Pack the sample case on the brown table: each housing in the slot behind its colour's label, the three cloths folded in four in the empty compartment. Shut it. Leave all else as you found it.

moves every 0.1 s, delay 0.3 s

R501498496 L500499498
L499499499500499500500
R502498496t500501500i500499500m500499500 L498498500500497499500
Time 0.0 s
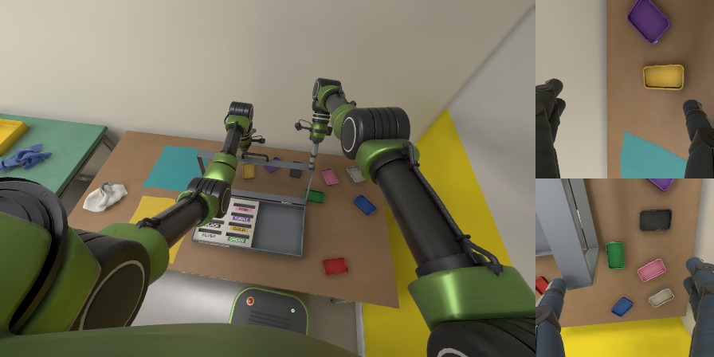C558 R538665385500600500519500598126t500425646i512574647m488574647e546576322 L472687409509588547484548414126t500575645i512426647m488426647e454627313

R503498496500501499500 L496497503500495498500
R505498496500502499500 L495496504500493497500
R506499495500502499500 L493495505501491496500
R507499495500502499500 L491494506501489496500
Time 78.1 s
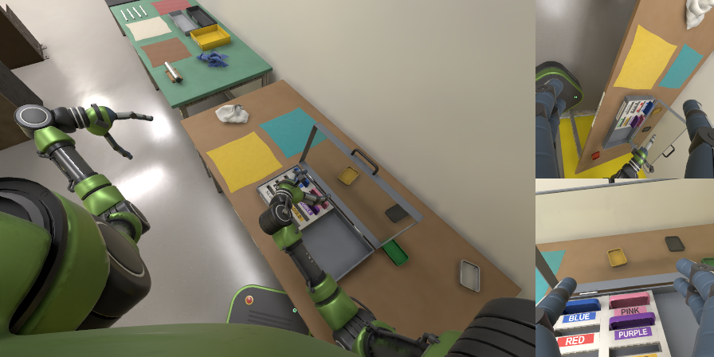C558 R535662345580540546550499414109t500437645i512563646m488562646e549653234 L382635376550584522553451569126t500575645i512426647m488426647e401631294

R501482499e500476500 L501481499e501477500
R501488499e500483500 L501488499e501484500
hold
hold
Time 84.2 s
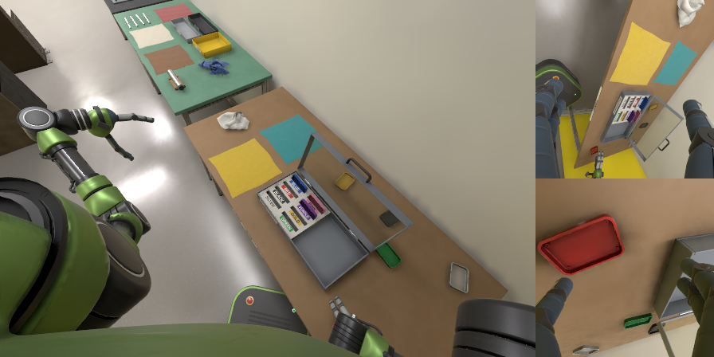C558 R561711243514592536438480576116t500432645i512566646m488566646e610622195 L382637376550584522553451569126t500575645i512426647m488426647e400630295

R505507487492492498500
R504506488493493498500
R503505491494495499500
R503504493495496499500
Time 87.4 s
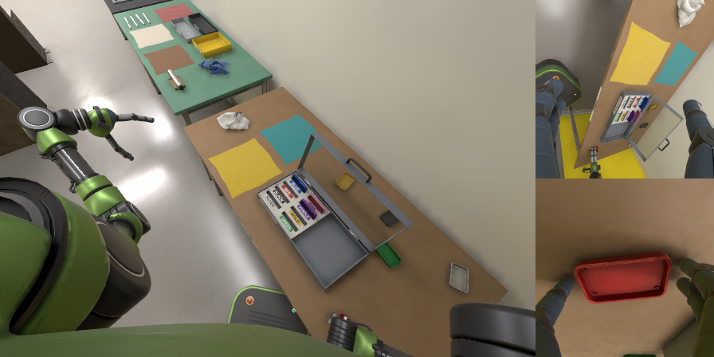C558 R564724234514597520424497565113t500434645i512565646m488564647e611626207 L382637376550584522553451569126t500575645i512426647m488426647e400630294

Rt500509501i500494501m500495501
Rt500510501i500492501m500493501
Rt500511501i500490501m500491501
Rm500490501
hold
Rt500511501
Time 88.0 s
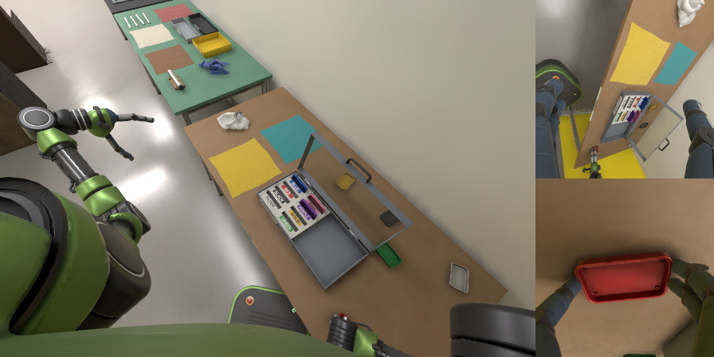C558 R564724234514597520424497565095t500444646i512556647m488555647e611626206 L382637376550584522553451569126t500575645i512426647m488426647e401630294

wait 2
R500495499
R500490500500499501500
R498484502500497502500
R495482504500495502500i500489501m500495500
R492482506500492503500i500487501m500501500
R490483509501490504500
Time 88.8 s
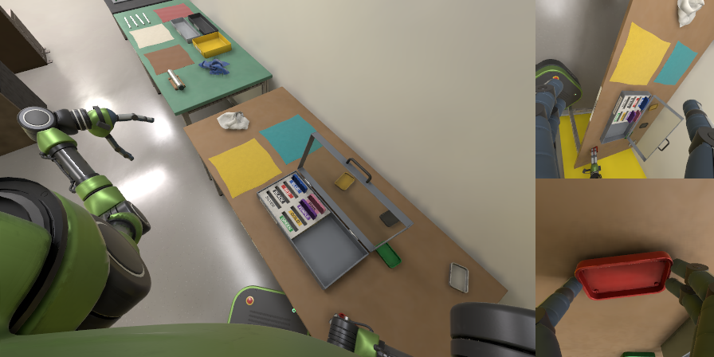C558 R563722235513597520424497565092t500444646i512557647m488551647e612625206 L382637376550584522553451569126t500575645i512426647m488426647e400630294

R489483511501487504500
R488483513502486504500
R487481514502484504500
R485480516502483504500
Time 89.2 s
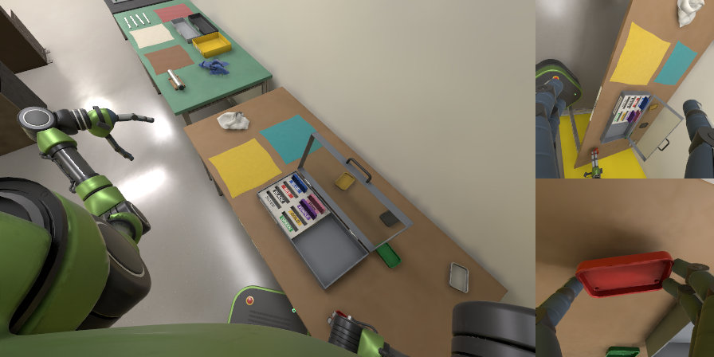C558 R560716237507597521418493557091t500445646i512557647m488550647e612623202 L382637376550584522553451569126t500575645i512426647m488426647e400630294

R484479519502481503500
R482479521502481502500
R481480524503480500500
R480482528503479499500
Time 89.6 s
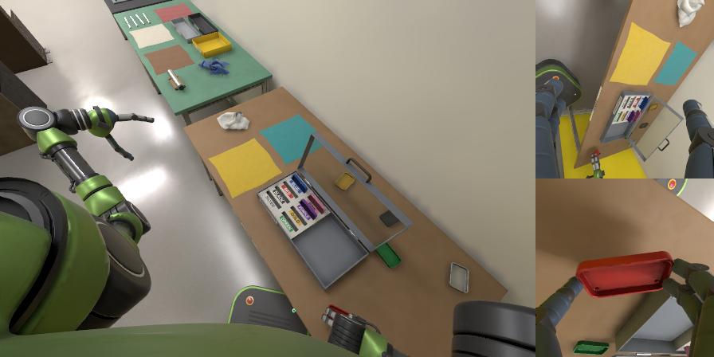C558 R555709243497597523409488539091t500445646i512557647m488550647e612622200 L382637376550584522553451569126t500575645i512426647m488426647e400630294

R479484532503479497500
R478485535503480496500
R478487537503480494500
R479489539502480492500
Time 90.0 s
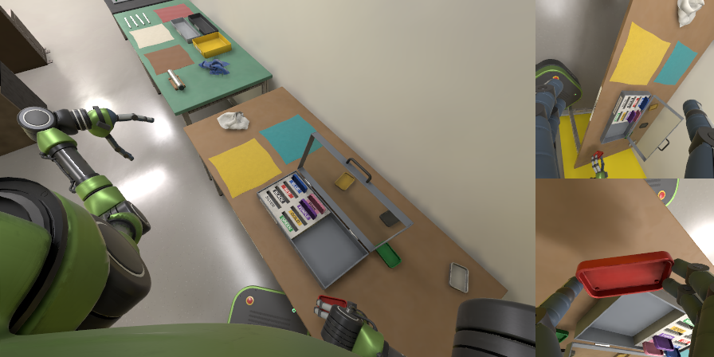C558 R548702252491597524402487515091t500445646i512557647m488550647e607625196 L382637376550584522553451569126t500575645i512426647m488426647e400630295

R480492540501481490500
R480493540500481489500
R480494541499482489500
R481494540498482488500
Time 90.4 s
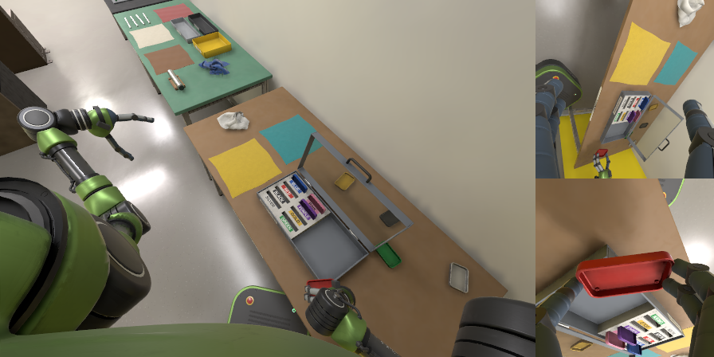C558 R540698266492597524401495490091t500445646i512557647m488550647e596633197 L382637376550584522553451569126t500575645i512426647m488426647e401630294

R482495540497483488500
R483495540497483488500
R483495541497483488500
R484495540496483487500
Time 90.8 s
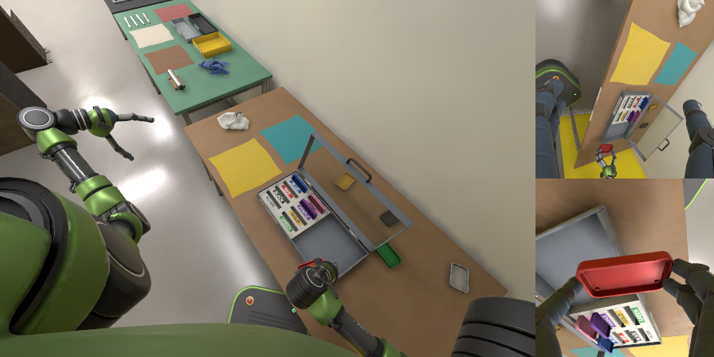C558 R533696281501598522406508468091t500445646i512557647m488550647e582642204 L382637376550584522553451569126t500575645i512426647m488426647e401630294

R484495540496483487500
R485495540496484487500
R485495540496484487500
R486495540496484486500
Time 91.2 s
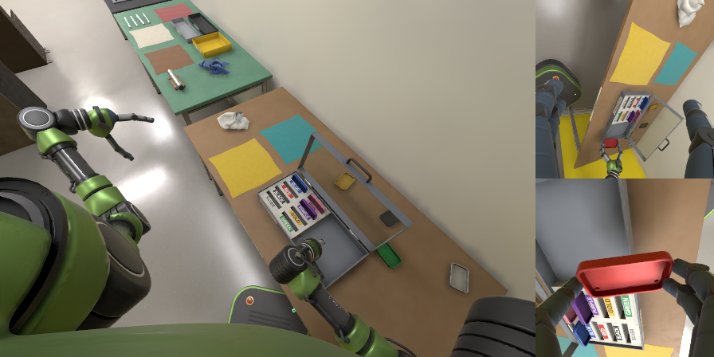C558 R527695295512598518417520448091t500445646i512557647m488550647e569649214 L382637376550584522553451569126t500575645i512426647m488426647e401630294

R487495539496484486500
R487495538496484486500
R488495537496485487500
R488495536496485486500
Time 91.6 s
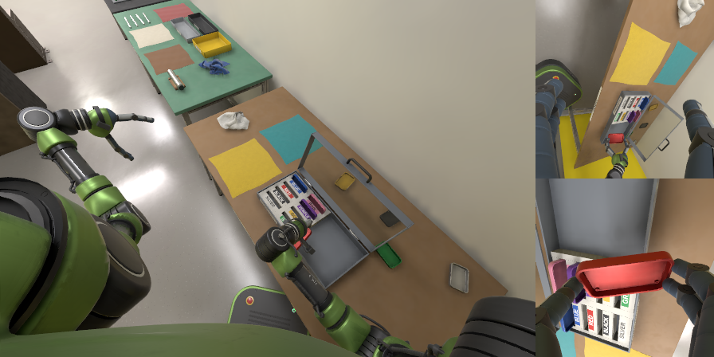C558 R521693312527595516435530430091t500445646i512557647m488550647e554652228 L382637376550584522553451569126t500575645i512426647m488426647e401630294

R488495534496485486500
R488495533496484486500
R489495532496485486500
R490495532496485486500
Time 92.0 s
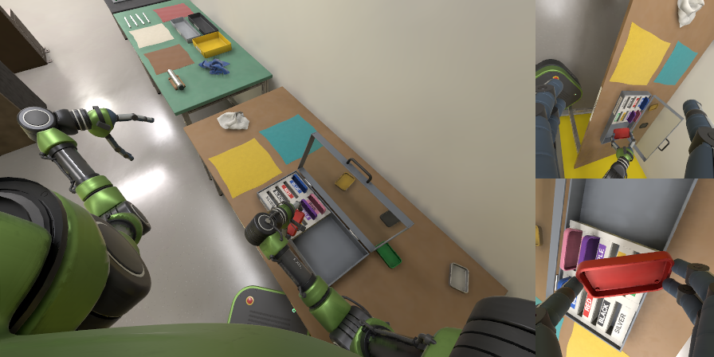C558 R517691325540590517455535418091t500445646i512557647m488550647e545651237 L382637376550584522553451569126t500575645i512426647m488426647e401630294

R491496531497485485500
R492497530497485485500
R493498528496486485500
R494498528496486485500
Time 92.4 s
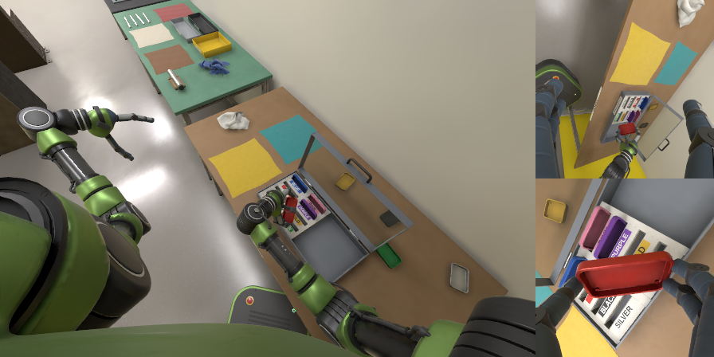C558 R514690335551584520475536410091t500445646i512557647m488550647e540650243 L382637376550584522553451569126t500575645i512426647m488426647e401630294

R496499527496486484500
R498501527496486484500
R500503526495487484500
R502505525495487485500
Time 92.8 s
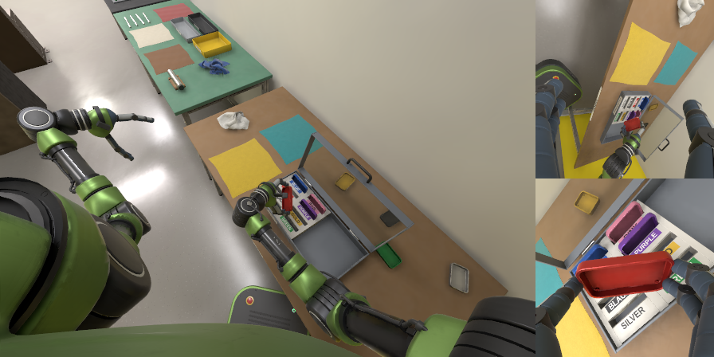C558 R511689346562574526498534406091t500445646i512557647m488550647e534648250 L382637376550584522553451569126t500575645i512426647m488426647e401631294

R504507523495488485500
R506508522495488485500
R508510520494489485500
R509511518494489486500
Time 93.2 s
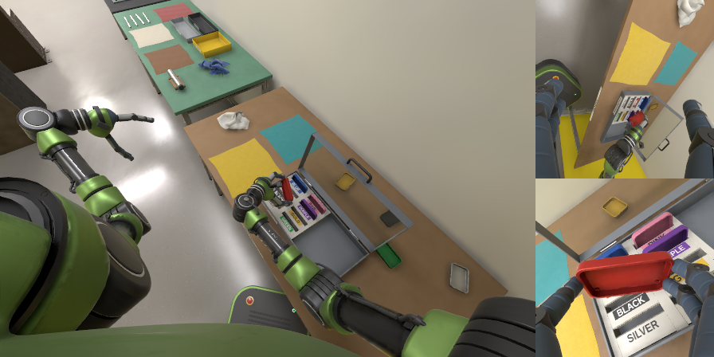C558 R512691357572561533522525406091t500445646i512557647m488550647e530646256 L382637376550584522553451569126t500575645i512426647m488426647e401631294

R510511516494490487500
R510511515494491489500
R509511513494491490500
R508512511495492491500
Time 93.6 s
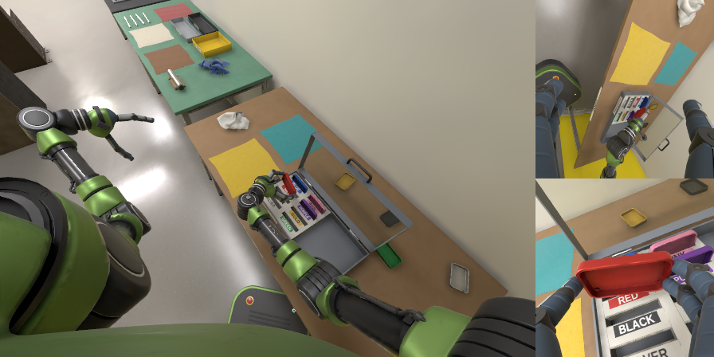C558 R514694364577551538536514408091t500445646i512557647m488550647e529644260 L382637376550584522553451569126t500575645i512426647m488426647e401631294

R507514508496494492500
R506516505497495494500
R505516503
R503514501499498499500
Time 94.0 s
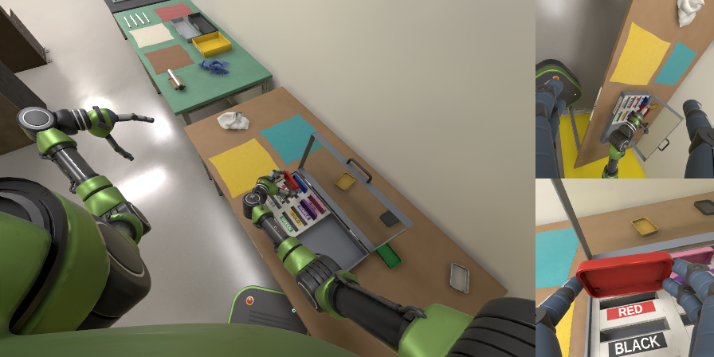C558 R517698369579544543547503412091t500445646i512557647m488550647e528643263 L382637376550584522553451569126t500575645i512426647m488426647e401631294

R501509500
hold
hold
hold
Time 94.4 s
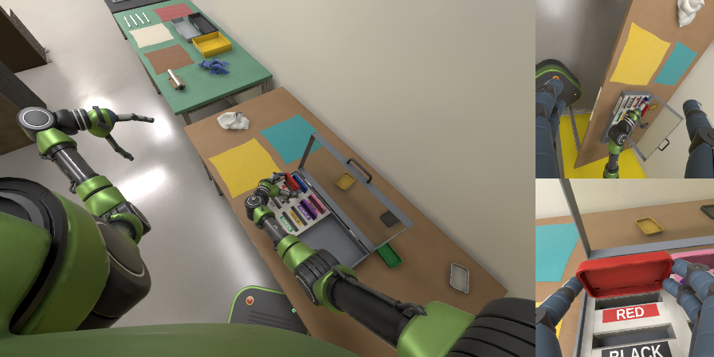C558 R518704370579541545550499413091t500445646i512557647m488550647e527641266 L382637376550584522553451569126t500575645i512426647m488426647e401631294

hold
hold
R502498498
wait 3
R501499499
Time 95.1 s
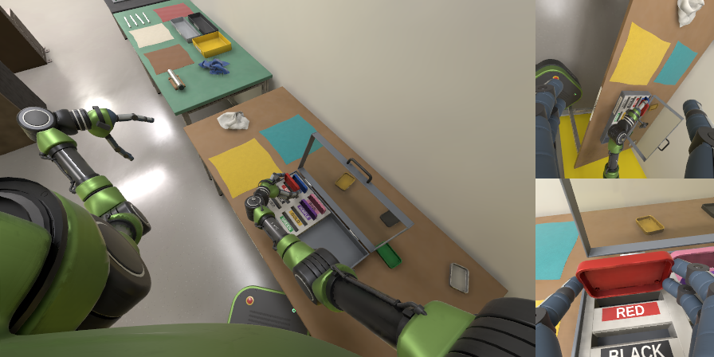C558 R518705370579542545550498413091t500445646i512557647m488550647e526641267 L382637376550584522553451569126t500575645i512426647m488426647e401631294

R501501499
R500503499
R500505499
R500505499501500501500
R501505499
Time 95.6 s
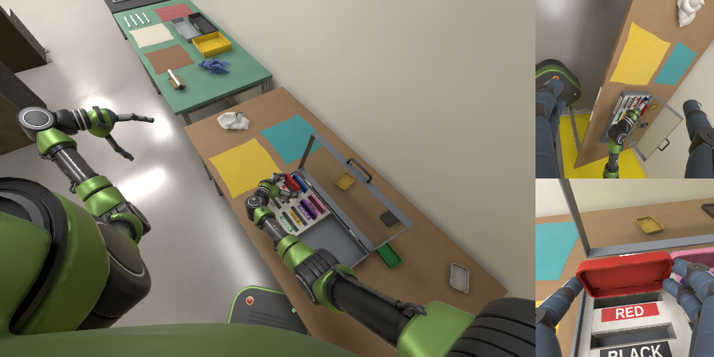C558 R518705370579542545550498413091t500445646i512557647m488550647e526641267 L382637376550584522553451569126t500575645i512426647m488426647e401631294

R501505498
R501505499
R501505499
R501505499
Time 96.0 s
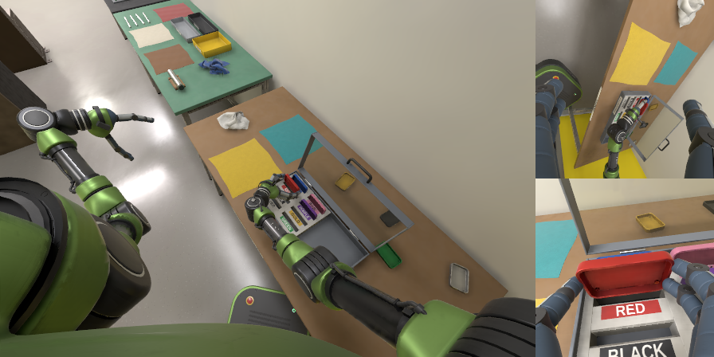C558 R518707370579542545550499413091t500445646i512557647m488550647e526640268 L382637376550584522553451569126t500575645i512426647m488426647e401631294

R501505498
R501505498
R501505498
R501505499
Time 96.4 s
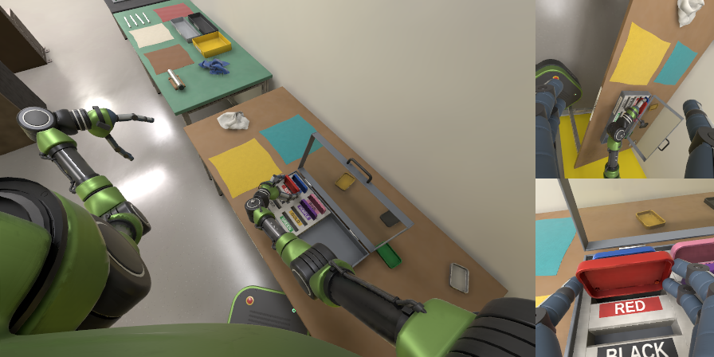C558 R518709371579542545550499413091t500445646i512557647m488550647e524639270 L382637376550584522553451569126t500575645i512426647m488426647e401631294

R501505499
R501505499
R501505498
hold
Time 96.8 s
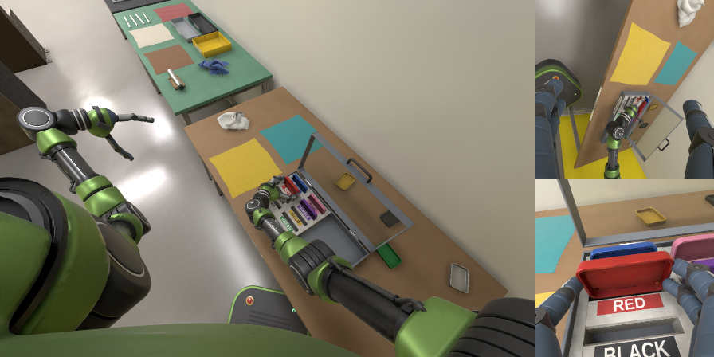C558 R518712370579542545550500413091t500445646i512557647m488550647e522637272 L382637376550584522553451569126t500575645i512426647m488426647e401631294

Ri500486501m500500499
hold
hold
hold
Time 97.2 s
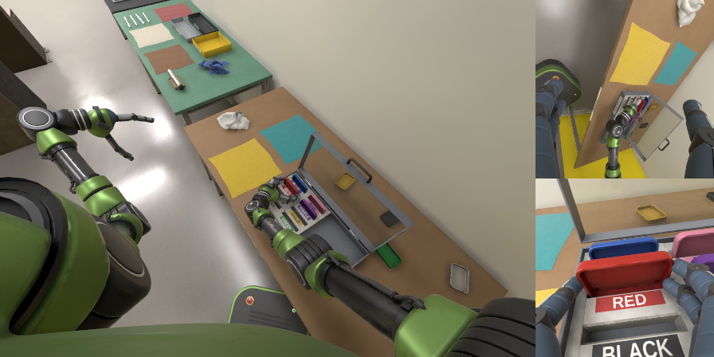C558 R518713370579542545550500413091t500445646i512557647m488550647e521635274 L382637376550584522553451569126t500575645i512426647m488426647e401631293

Rt500505500i500493501
Rt500499500i500500501
Rt500498500i500501500m500502500
Rt500497500i500502500m500503500
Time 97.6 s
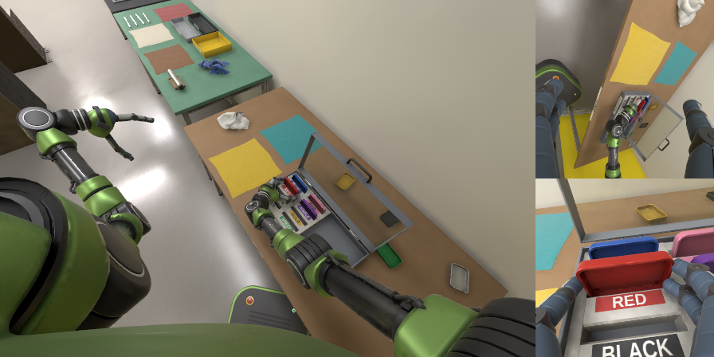C558 R518713370579542545550500413091t500445646i512557647m488550646e521635274 L382637376550584522553451569126t500575645i512426647m488426647e401631294

Rt500496500i500503500m500505500
Rt500494500i500506500m500511500
Ri500503500
hold
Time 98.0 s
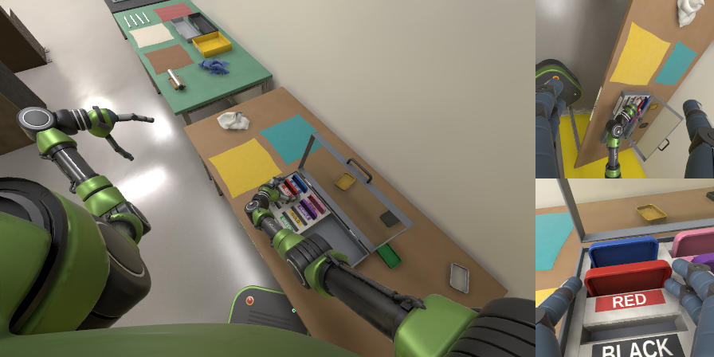C558 R518713370579542545550500413096t500443646i512559647m488552646e521635274 L382637376550584522553451569126t500575645i512426647m488426647e401631294

Rt500498500
hold
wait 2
R499495497m500501500
R495491495
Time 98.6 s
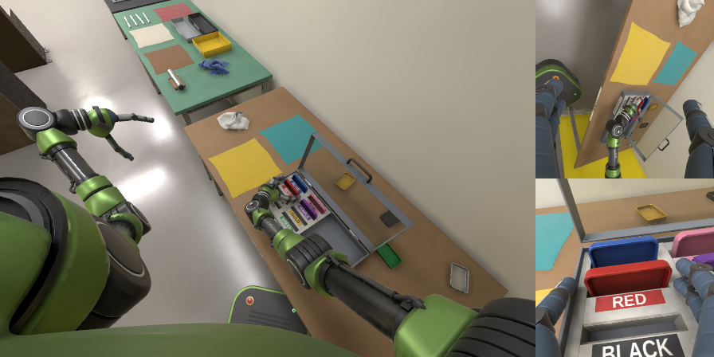C558 R518713370579542545550499413109t500436646i512563647m488562647e521635274 L382637376550584522553451569126t500575645i512426647m488426647e401631294

R492486492
R490482490
R493480486501502502500
R496480482501505504500
R503483478502508507500
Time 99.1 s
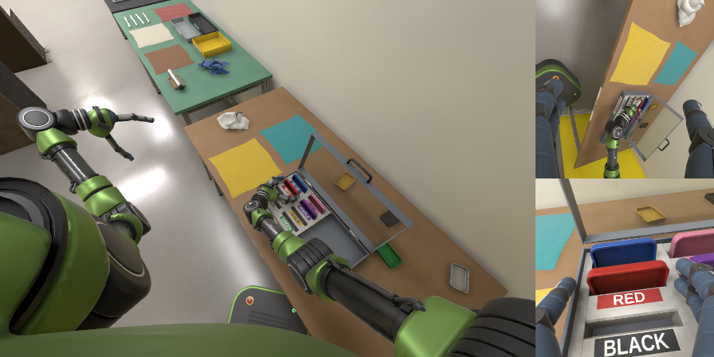C558 R516711369579542545550500413110t500436646i512563647m488563647e522637271 L382637376550584522553451569126t500575645i512426647m488426647e401631293

R507486476502510508500
R512488473502512510500
R514488470501513510500
R516489467500513511500
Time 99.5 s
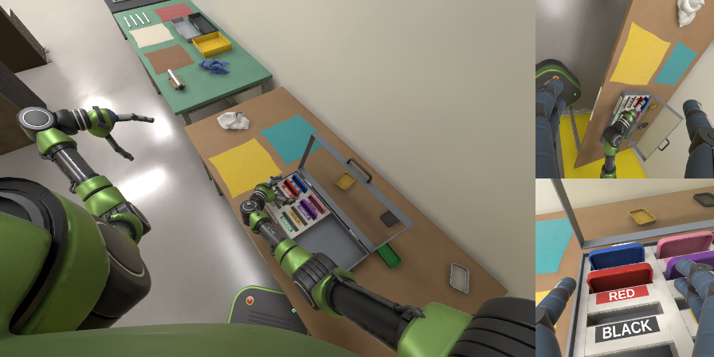C558 R515704363579546541544504410110t500436646i512563647m488563647e528644261 L382637376550584522553451569126t500575645i512426647m488426647e401631294

R517490465498514512500
R519490464497514513500
R520491464496515513500t500499500
R521492464495515514500
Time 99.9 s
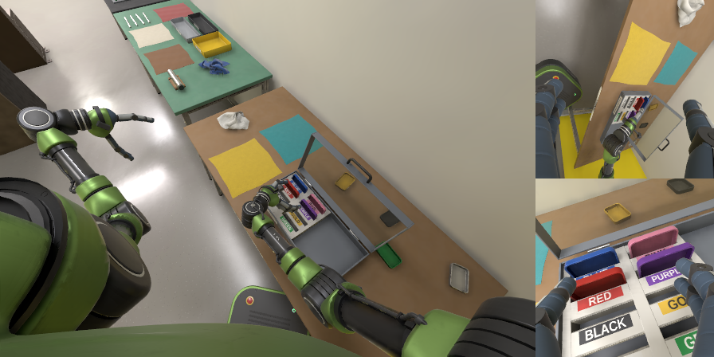C558 R520701352577556529529509405110t500436646i512563647m488563647e534648252 L382637376550584522553451569126t500575645i512426647m488426647e401630294

R522493465494515514500
R523493466493514514500
R523494467492514513500i500501500m500501500
R522494467492514513500
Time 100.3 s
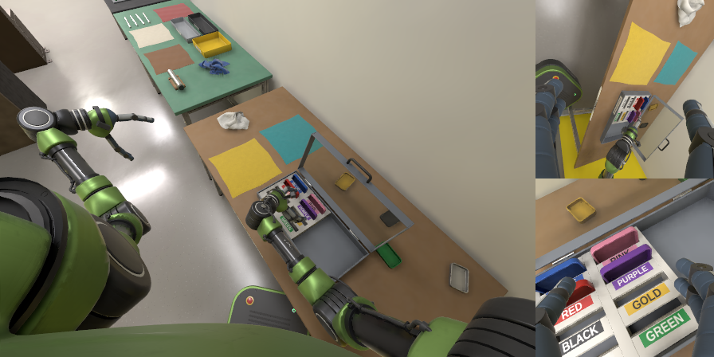C558 R525698341572568515513508401110t500435646i512563647m488563647e539650247 L382637376550584522553451569126t500575645i512426647m488426647e401630294

R522494467492515513500
R523494467491515513500
R524494468491514513500
R525494467491514513500
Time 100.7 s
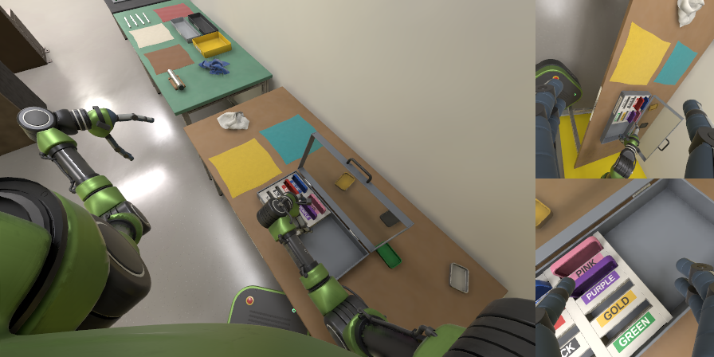C558 R533697329560580496495500400111t500435646i512563647m488564647e545651240 L382637376550584522553451569126t500575645i512426647m488426647e401630294

R527494466491514512500
R528493465490515512500
R529493464490515512500t500499500i500501500
R530493462490515511500
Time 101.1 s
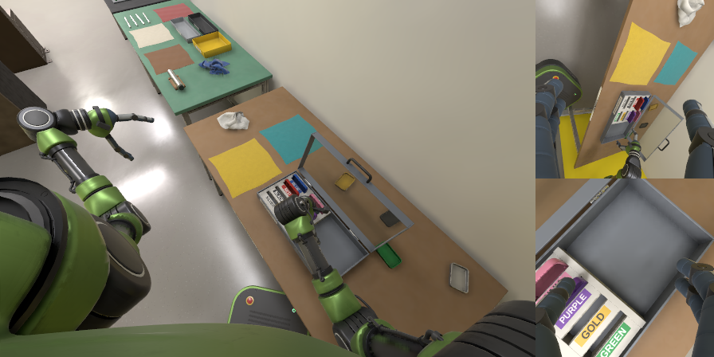C558 R542695316541588476476485404111t500435646i512564647m488564647e550652232 L382637376550584522553451569126t500575645i512426647m488426647e401630294

R531494462491515511500
R532494462492516511500
R532495464493517511500m500501500
R532495466495518510500
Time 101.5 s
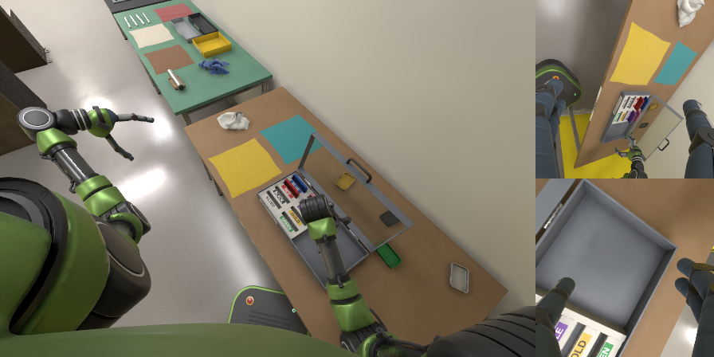C558 R550693304525589461464471411113t500434646i512564647m488564647e552652228 L382637376550584522553451569126t500575645i512426647m488426647e401630294

R530496470497517509500
R521497480498511506500
hold
hold
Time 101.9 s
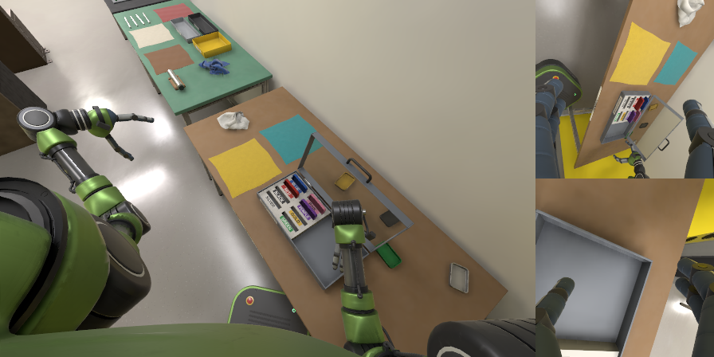C558 R562691290500587450450457425113t500434646i512565647m488565647e550651219 L382637376550584522553451569126t500575645i512426647m488426647e401630294

hold
hold
hold
hold
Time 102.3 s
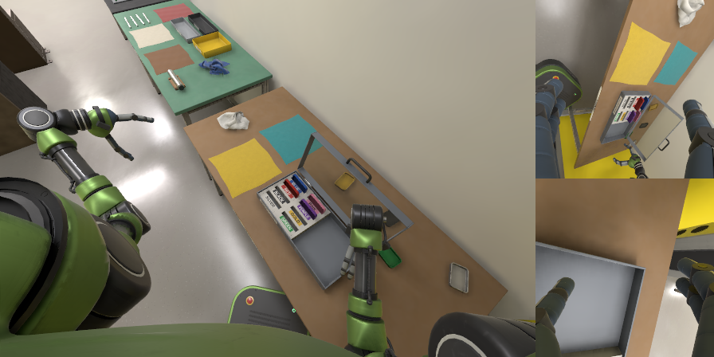C558 R566690287493586449447454429113t500434646i512565647m488565647e549651218 L382637376550584522553451569126t500575645i512426647m488426647e401630294

hold
R501501499
hold
hold
hold
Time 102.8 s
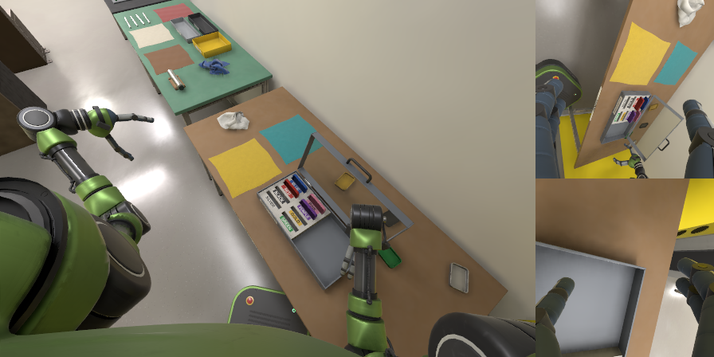C558 R566690287494586449447454429113t500434646i512565647m488565647e549651218 L382637376550584522553451569126t500575645i512426647m488426647e401630294

R511499491501507503500
R521498484502514506500
R529499480503518508500
R531500481505519508500
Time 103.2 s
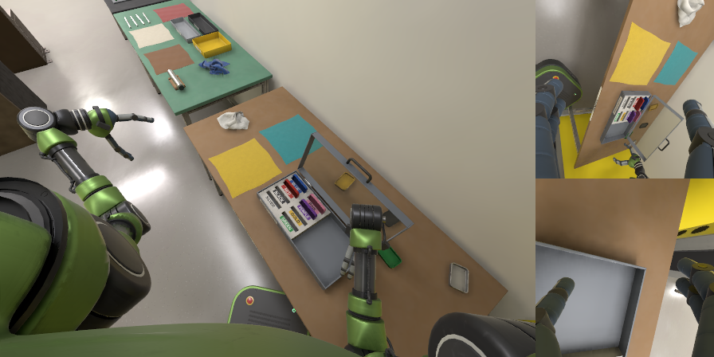C558 R566690287493586449447454429113t500434646i512565647m488565647e550651218 L382637376550584522553451569126t500575645i512426647m488426647e401630294

R532501484506519506500
R532501487508519505500t500499500i500501500m500501500
R534503490509518503500
R536505493511517501500
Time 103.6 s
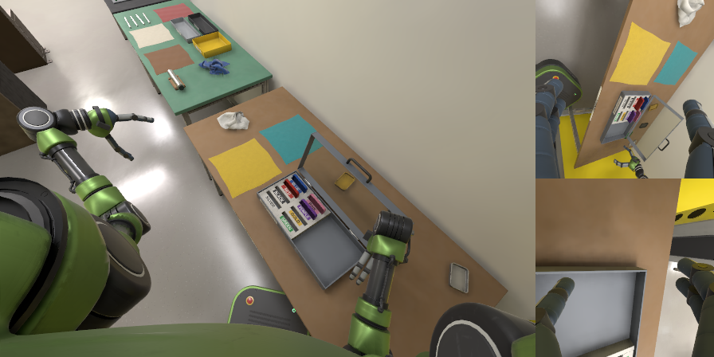C558 R576690280473587458436451441113t500434646i512565647m488565647e544651217 L382637376550584522553451569126t500575645i512426647m488426647e401630294

R540508496512516499500
R543510500514515496500
R546513507515513493500
R547514512515510490500
